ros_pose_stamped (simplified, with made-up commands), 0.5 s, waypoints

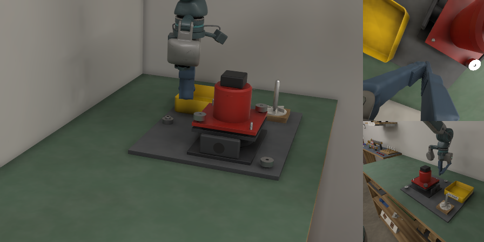R 706 96 97, 0 0 -100, -49 87 0, 0. Camera 40 1086 488, 53 -77 -36, -82 -58 4
pose: {position: {x: 0.7063, y: 0.0958, z: 0.0965}, orientation: {x: 0.255, y: -0.967, z: 0.001, w: 0.001}}
gripper: {position: 0.0000}

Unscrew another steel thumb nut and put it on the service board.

pose: {position: {x: 0.7136, y: 0.0986, z: 0.0993}, orientation: {x: 0.187, y: -0.982, z: -0.005, w: -0.019}}
gripper: {position: 0.0400}
